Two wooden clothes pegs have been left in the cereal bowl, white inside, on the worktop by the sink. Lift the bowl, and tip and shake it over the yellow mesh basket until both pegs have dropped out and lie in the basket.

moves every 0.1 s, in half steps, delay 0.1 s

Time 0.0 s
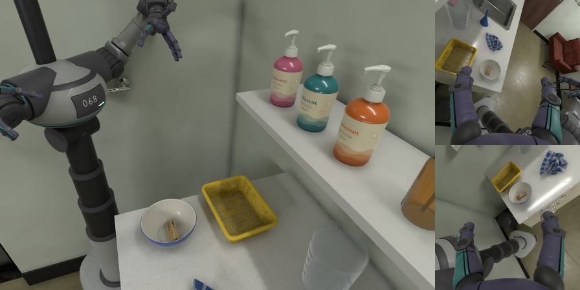C535 R404565365571568518489537408083t500450596i508549597m492549597e342578338 L462547414515561422423457452083t500550596i508451597m492451597e442537499

hold
R500506500 L500506500
R500520500e500520500 L500520500e500518500
R500536500e500536500 L500534500e500536500
R500542500e500544500 L500542500e500544500
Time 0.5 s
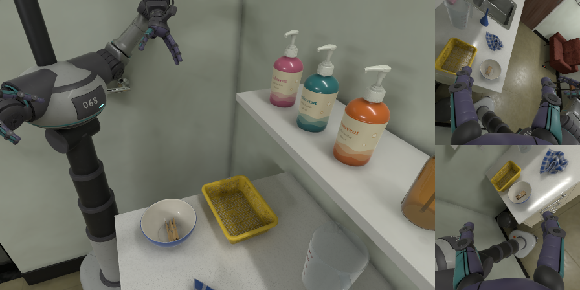C535 R404569365571568518489537408083t500450596i508549597m492549597e342583339 L462551414515561422424457452083t500550596i508451597m492451597e442541499

R500540500e500542500 L500542500e500542500
R500532500e502534498 L500532502e498538500
R500516502 L498516502e498522500
hold
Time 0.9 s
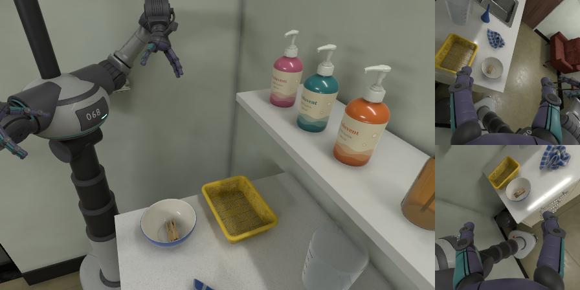C535 R404576365571568518489537408083t500450596i508549597m492549597e342589338 L462558414515561422424457452083t500550596i508451597m492451597e442549499

hold
hold
hold
L497506481493510503500t500499500i500501500m500501500
L492514464485518506500t500495502i500504502m500504502
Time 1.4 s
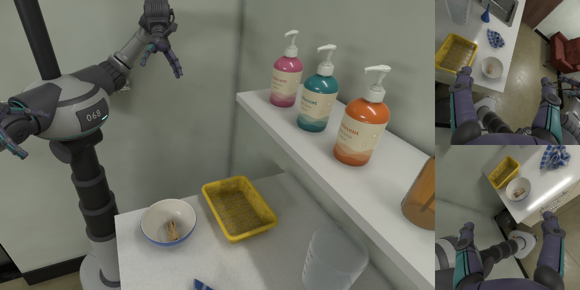C535 R404576365571568518489537408083t500450596i508549597m492549597e342589338 L462558414514561422423457453083t500550596i508451597m492451597e443549498

L489520454479522507500t500499500i500501500m500501500
L490522450474524508500t500496500i500504500m500504500
L492522448472522510500t500495501i500503501m500503501
L494520448470516511500t500485503i500511503m500511503
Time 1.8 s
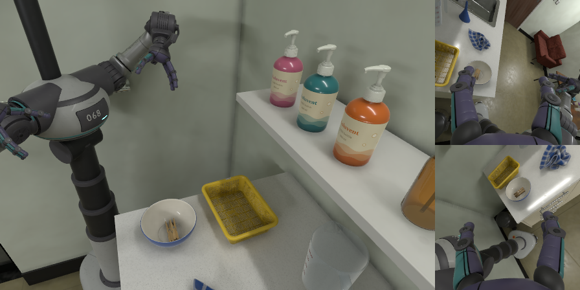C535 R404576365571568518489537408083t500450596i508549597m492549597e342589338 L460562403497547412420446474080t500546597i508455597m492455597e450555493

L500522449467510513500t500500499i500500499m500500499
L506524452466506513500t500500498i500501498m500501498
L513528456466498513500
L521534459467490513500t500499499i500502499m500502499
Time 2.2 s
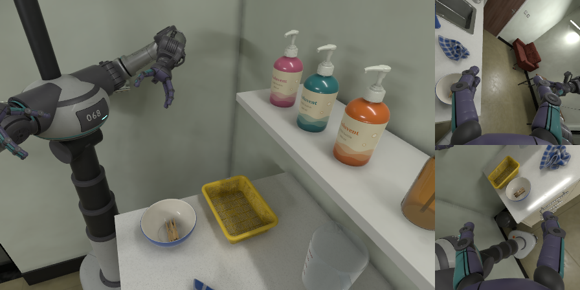C535 R404576365571568518489537408083t500450596i508549597m492549597e342589338 L460567392488523403424436495072t500542597i508458597m492458597e458566487

L528542464471482514500t500497500i500504500m500504500
L534550467477476515500t500496500i500505500m500505500
L537560474486472514500t500496500i500505500m500505500
L538568480491468515500i500504500m500504500
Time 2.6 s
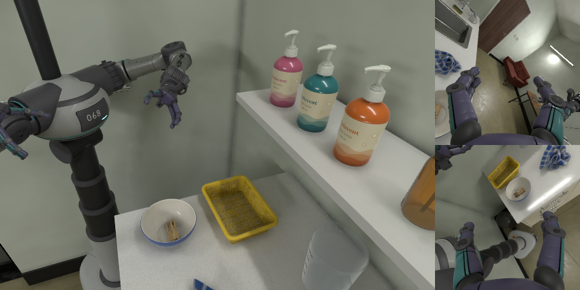C535 R404576365571568518489537408083t500450596i508549597m492549597e342589338 L467576384501503400431427497065t500539596i508462597m492462597e461574482

L536576488498466514500i500505500m500505500e499492469
L534582493506466513500t500498500i500505500m500505500e497490467
L529586499512468512500t500498500i500505500m500505500e498496465
L524592504516468511500t500497500i500505500m500505500
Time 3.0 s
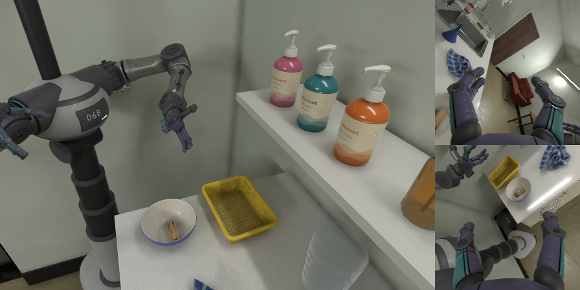C535 R404576365571568518489537408083t500450596i508549597m492549597e342589338 L475594382525505403442421481057t500536596i508468597m492468597e461573475

L515592509522472512500t500497500i500504500m500504500
L508592511526476512500t500496500i500504500m500504500
L502592514528478513500t500496500i500503500m500503500
L497592518529480511500t500496500i500504500m500504500
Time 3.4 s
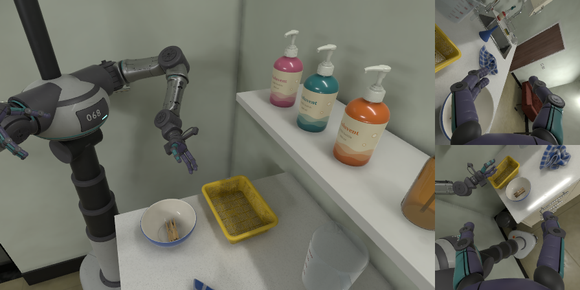C535 R404576365571568518489537408083t500450596i508549597m492549597e342589338 L478614384542524413455422457049t500532596i508472597m492472597e460574467

L491588521531486511500t500496500
L486580522531490511500i500503500m500503500
L483568519527492510500t500496500
L485554518521494509500t500498500
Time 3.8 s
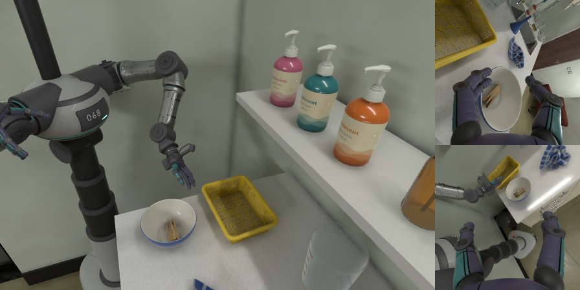C535 R404576365571568518489537408083t500450596i508549597m492549597e342589338 L476633389548546425467430436041t500528596i508476597m492476597e459576461

L490530511513496506500t500493499i500506499m500506499
Lt500499500i500501500m500501500
Lt500499500i500499500m500499500
hold
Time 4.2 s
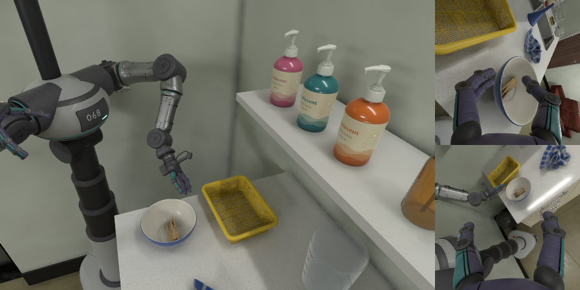C535 R404576365571568518489537408083t500450596i508549597m492549597e342589338 L474639391548553430471434430033t500524596i508479596m492479596e459576459

L500500500t500498500i500501500m500501500
L498508498t500496500i500503500m500503500
L495518493t500491498i500508499m500508499
L492528489t500498500i500502500m500502500e497522481
L490534486t500497500i500503500m500503500e496528477
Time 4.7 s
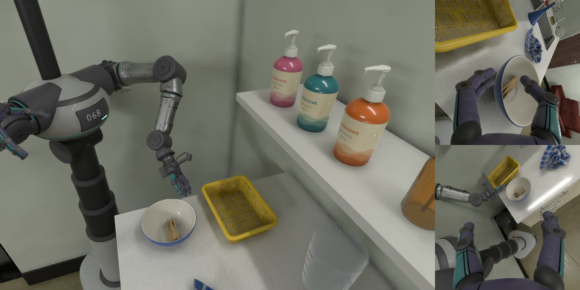C535 R404576365571568518489537408083t500450596i508549597m492549597e342589338 L474642390548553430471434430026t500519595i508481596m492481596e459579457

L490538484t500489497i500508498m500508498e497534481
L492540485t500498500i500502500m500502500e495540479
L492542485t500499500i500501500m500501500e492538476
L492540485t500498500i500502500m500503500e493536481
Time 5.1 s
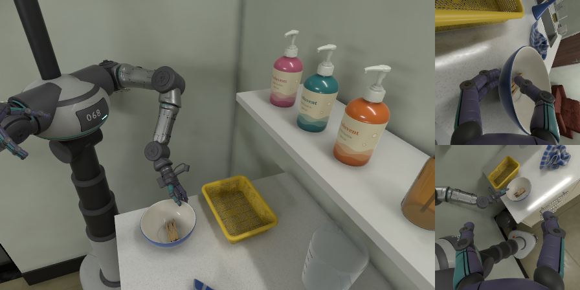C535 R404576365571568518489537408083t500450596i508549597m492549597e342589338 L472650386548553430471434430017t500514595i508485596m492485596e457587452

L494532487t500493498i500505499m500506499
L494526489t500501501i500500501m500500501
L495516493t500501501i500500501m500500501
Lt500494499i500505499m500504499
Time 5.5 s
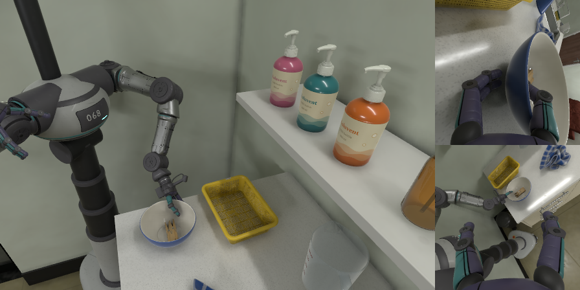C535 R404576366571568518489537408083t500450596i508549597m492549597e342589338 L471657383548553430471434430013t500512595i508487596m492487596e456592449

L500502500t500501501i500500501m500500501
Lt500503501i500501500m500501500
Li500502501m500503501
Li500505500m500505500
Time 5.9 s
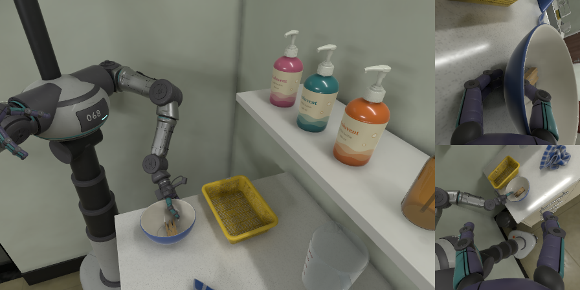C535 R404576365571568518489537408083t500450596i508549597m492549597e342589338 L471657383548553430471434430012t500512596i508488597m492488597e456592449

Lm500505500
Li500505500m500505500
Li500505500m500505500
Li500505500m500505500
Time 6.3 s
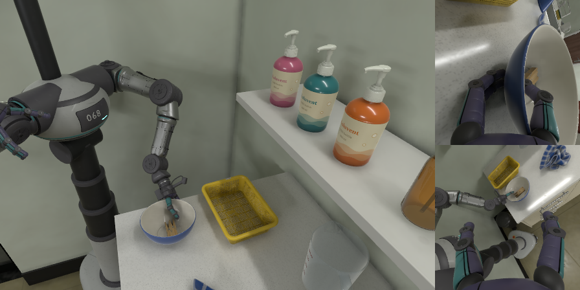C535 R404576365571568518489537408083t500450596i508549597m492549597e342589338 L471657383548553430471434430010t500515596i508493597m492494597e456592449

Lt500494498i500504498m500504498
Lt500483492i500511493m500512493
Lt500475485i500517488m500518488
Lt500481489i500516489m500518488
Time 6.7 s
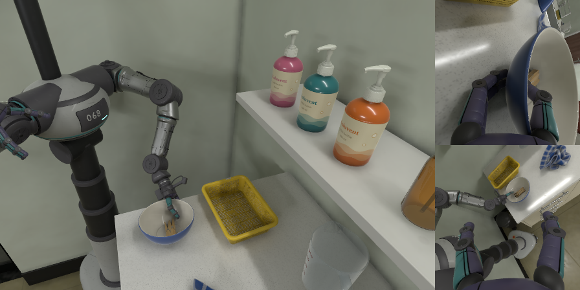C535 R404576365571568518489537408083t500450596i508549597m492549597e342589338 L471657383548554430471435430000t500507593i508498595m492498596e456592449

Lt500488495i500513493m500515491
Lt500489495
hold
Lt500488494
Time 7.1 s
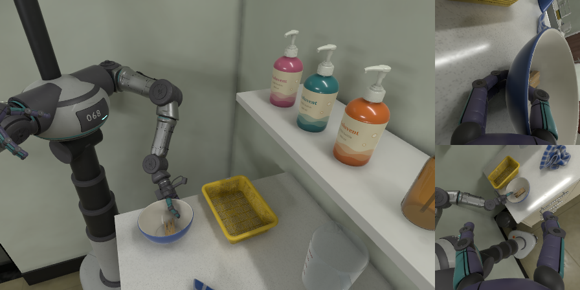C535 R404576365571568518489537408083t500450596i508549597m492549597e342589338 L471657383548553430471435430000t500507594i508498595m492498596e456592449

L500498500
L500488500496500510500
L502478500495500519500
L502476502493500527500t500487493i500514492m500518489
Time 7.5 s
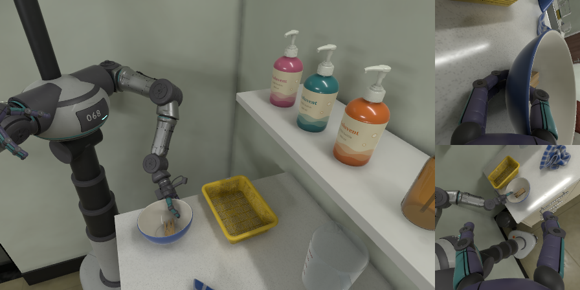C535 R404576365571568518489537408083t500450596i508549597m492549597e342589338 L471656383545555430475432431000t500507594i508499595m492497596e457590451

L504472503493500531500t500484491i500514491m500521486
L507452505493500527500t500482488i500515490m500524482
L515432509495498517500t500481487m500526480
L533422520497490506500
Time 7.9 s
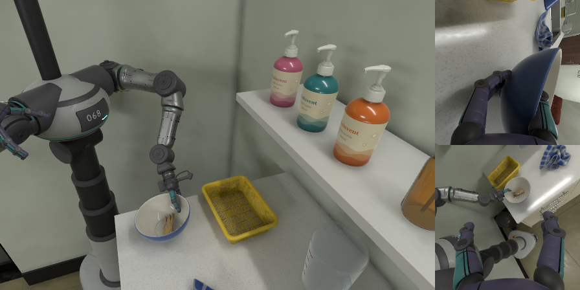C535 R404576365571568518489537408083t500450596i508549597m492549597e342589338 L472648384534560427489426434000t500506594i508500595m492495597e459582457

L552424531501486492500t500482488
L571440536508492479500
L585456538511498471500
L591468541513502470500
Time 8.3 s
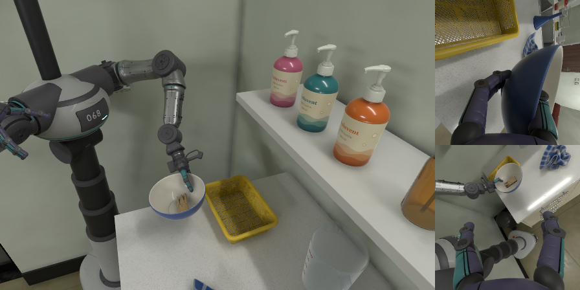C535 R404576365571568518489537408083t500450596i508549597m492549597e342589338 L482635390542559431489428431000t500506594i508500595m492495597e458572460

L594478542515504470500
L594484542515506472500
L596488542512506476500
L594492542511506480500
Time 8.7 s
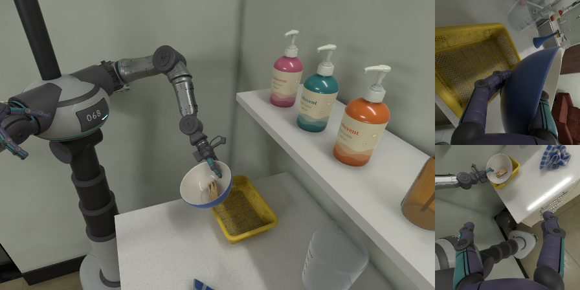C535 R404576365571568518489537408083t500450596i508549597m492549597e342589338 L506629400554555437470443424000t500506594i508500595m492495597e459572465

L591496539509506483500i500514491m500527480
L580498533506504489500
L564498529503504492500
L538498518
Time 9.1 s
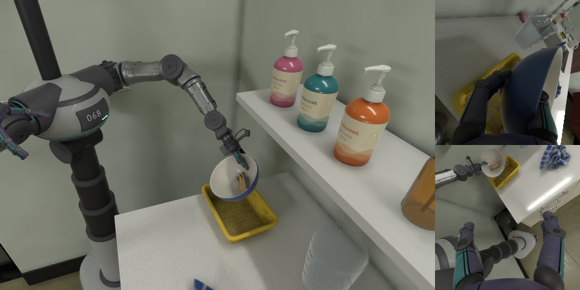C535 R404576365571568518489537408083t500450596i508549597m492549597e342589338 L524629408558554438461452422000t500506594i508500595m492495597e462582467

L513498508500500498500
Lt500482489m500527479
hold
hold
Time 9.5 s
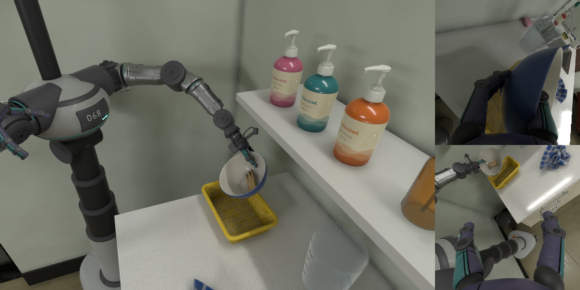C535 R404576365571568518489537408083t500450596i508549597m492549597e342589338 L528629410558553438459453421000t500506594i508500595m492495597e462583467

L498498500498500502500
L502494500503504494500
L508488499513510480500m500527478
L512482498524516467500
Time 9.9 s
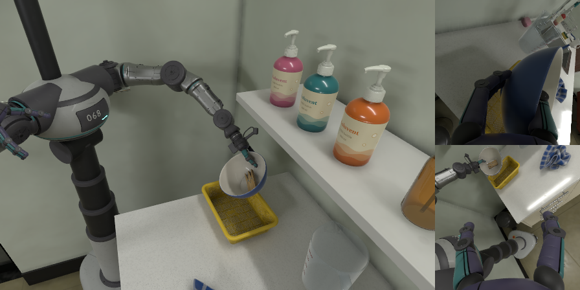C535 R404576365571568518489537408083t500450596i508549597m492549597e342589338 L528628410559553438456457421000t500507594i508501595m492495597e462583466

L513476496531522458500
L513474492534524451500
R498498500 L512472490535522447500t500482489i500513492
L508472489533522447500
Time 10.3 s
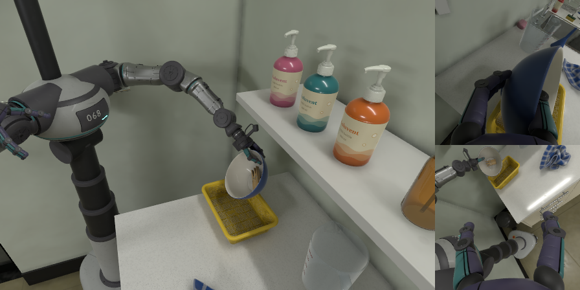C535 R404576365571568518489537408083t500450596i508549597m492549597e342589338 L531624408566547441435495424000t500507594i508501595m492496596e461582464

L506472489531522444500
L504472487530520442500
L500472486530518442500e491486478
L494476485530516442500e490484474
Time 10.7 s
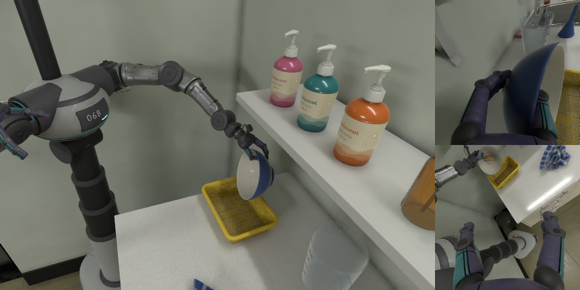C535 R404576365571568518489537408083t500450596i508549597m492549597e342589338 L533618406573532440432541439000t500507594i508500595m492497596e460581461

L485478483528514440500
L478482484526510439500
L474484486526510439500i500514490
L468488485525508437500
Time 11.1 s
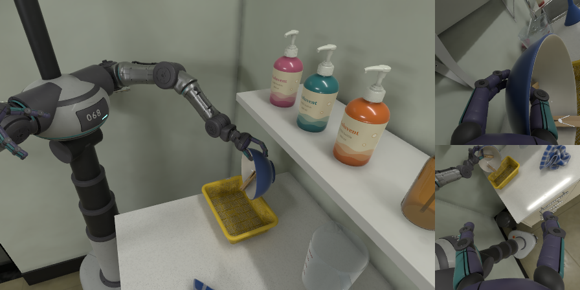C535 R404576365571568518489537408083t500450596i508549597m492549597e342589338 L530614402577514438451575456000t500507594i508500596m492499595e459579457

L462492486525506435500i500515489m500522480
L452498486523504435500
L439502488523502437500
L433508489521500435500i500516489m500521482
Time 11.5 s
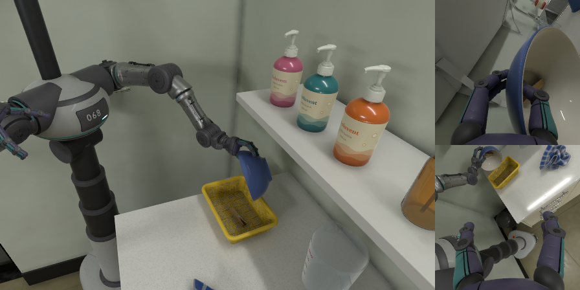C535 R404576365571568518489537408083t500450596i508549597m492549597e342589338 L522612399575490434491596475000t500507594i508499596m492500595e456579451

L431514489521498435500
L435522491519496434500i500518488
L438526494517496432500
L444532493517494432500e494564489
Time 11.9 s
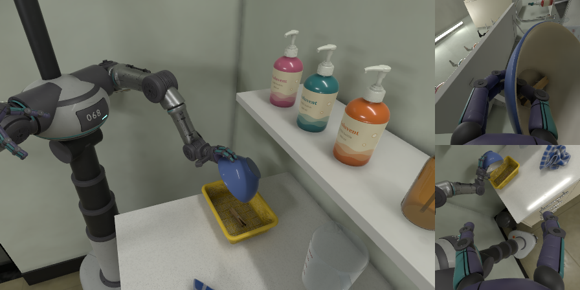C535 R404576365571568518489537408083t500450596i508549597m492549597e342589338 L507615396565467432538592492000t500507594i508498596m492500595e453584444

L455540491515490434500e498580502
L467538491515486436500e495580507
L477522490515484436500
L485502491514486441500i500519486m500520483
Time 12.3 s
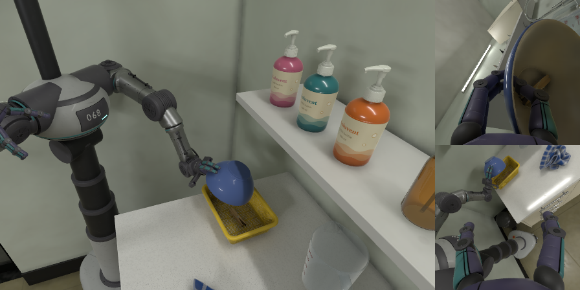C535 R404576365571568518489537408083t500450596i508549597m492549597e342589338 L497623394549448430577563506000t500507594i508498596m492500595e451600443

L491488492512486449500
L501416484503492448500
L513300468488506437500
L508360477490508462500i500522484
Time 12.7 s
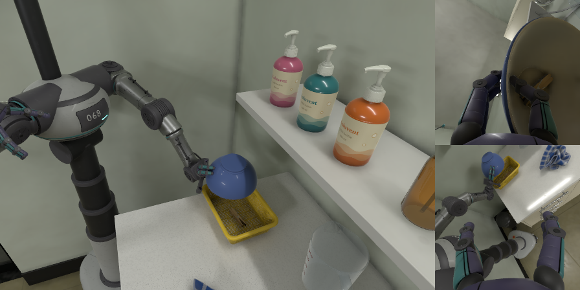C535 R404576365571568518489537408083t500450596i508549597m492549597e342589338 L496611391527434430596521517000t500507594i508496597m492500595e451598442

L492586513509494520500
L490638523513492533500t500483490i500518488
L505432493494504485500
L509362479487508467500t500481489i500524482m500519484
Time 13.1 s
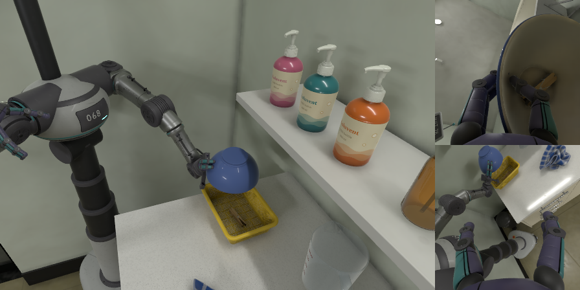C535 R404576365571568518489537408083t500450596i508549597m492549597e342589338 L496614391528435429596522517000t500508594i508495597m492500595e451599442

L490560509506496513500
L488632522511492530500i500519487m500520484
R502500502 L505436493494504485500i500517488
L509364479489508468500i500524483m500518486
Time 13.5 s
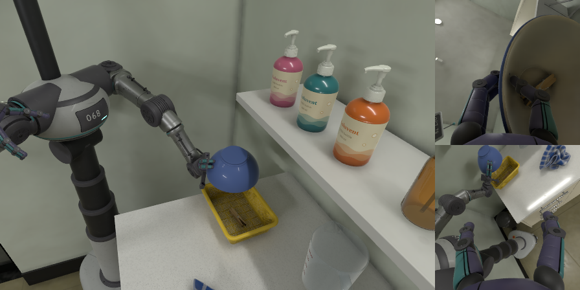C535 R404576365571568518489537408083t500450596i508549597m492549597e342589338 L496614391528435429596522517000t500509594i508495597m492501595e451599442

L490560509506496513500
L488632522511492530500i500519486m500519484
L505436493494504485500i500518487
L510362477489508468500t500477484m500515489
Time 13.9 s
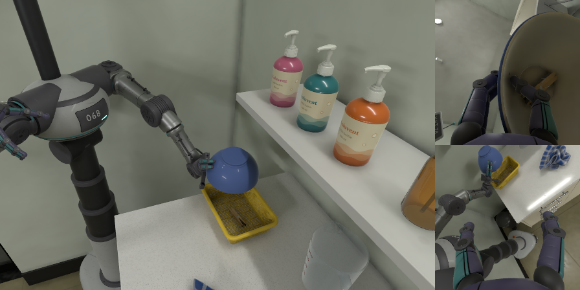C535 R404576365571568518489537408083t500450596i508549597m492549597e342589338 L495614391528435429596523517000t500509594i508495597m492501595e450599442

L490558509506496513500
L490632523511492530500t500479485i500517489m500518487
L507436493495504483500
L509362479489508466500t500480487i500523485m500518487
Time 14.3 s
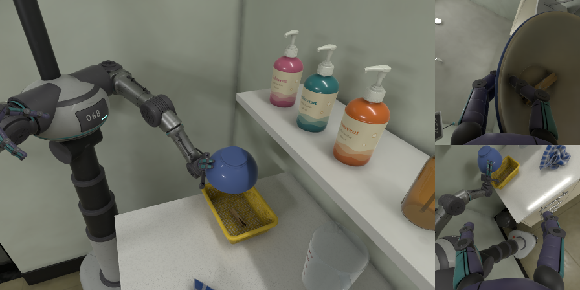C535 R403576365571568518489537408083t500450596i508549597m492549597e342589338 L495616391530436429595524518000t500507593i508494597m492499596e450603442

L490558509506496513500
L488632522511492530500i500518488m500519486
L505438493494504485500i500516490
L508364479489508468500i500523485m500518487
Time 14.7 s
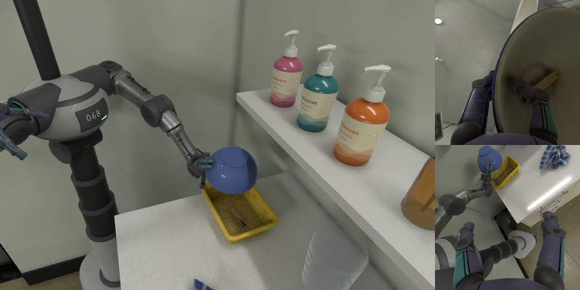C535 R404576365571568518489537408083t500450596i508549597m492549597e342589338 L496614391528435429596522517000t500506592i508494597m492499596e450599442

L490558509506496513500
L488630522511492530500i500519488m500519486
L505436493494504485500
L510358477487508466500i500524485m500518487
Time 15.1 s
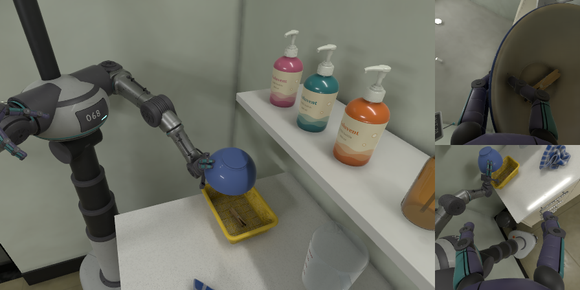C535 R403576365571568518489537408083t500450596i508549597m492549597e342589338 L495616391529436429595524518000t500506592i508494597m492499596e450603442

L493542507505496509500
L485674528516490539500i500518488m500519486
L491618521512492528500
L497530506i500522485m500519486
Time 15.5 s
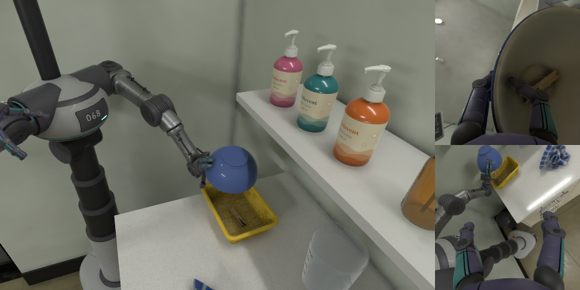C535 R404576365571568518489537408083t500450596i508549597m492549597e342589338 L495621392533439428594528519000t500505592i508495597m492499596e449606443

hold
hold
L497482506489500494500
L497448506478500484500
